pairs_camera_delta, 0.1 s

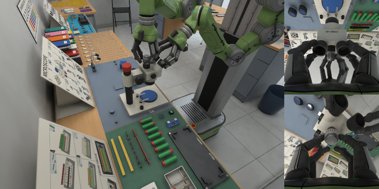R 12 -153 649, -3 74 67, 89 33 -32, 31, tips 18 -23 147, 18 24 147, -18 13 144, -18 -12 144. L 81 -167 697, -69 69 22, 42 63 -65, 75, tips 19 46 146, 18 -45 146, -18 -44 146, -18 45 146. Base. Camera 614, 0 -72 -70

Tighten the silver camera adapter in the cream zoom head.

R: position x=-7 y=-4 z=+5 rotation rx=+0.1 ry=+21.1 rz=+20.7 grip=-15 thumb thumb_x=+0 thumb_y=+11 thumb_z=-3 index index_x=+0 index_y=-17 index_z=-5 middle middle_x=+0 middle_y=-5 middle_z=-2 ring ring_x=+0 ring_y=+5 ring_z=-2 | L: position x=+0 y=+0 z=+0 rotation rx=-0.1 ry=-0.1 rz=+0.0 grip=-15 thumb thumb_x=-2 thumb_y=-25 thumb_z=-4 index index_x=+6 index_y=+39 index_z=-8 middle middle_x=+6 middle_y=+38 middle_z=-9 ring ring_x=+6 ring_y=-39 ring_z=-9 | base forward=+0 left=+0 turn_left=+0.0
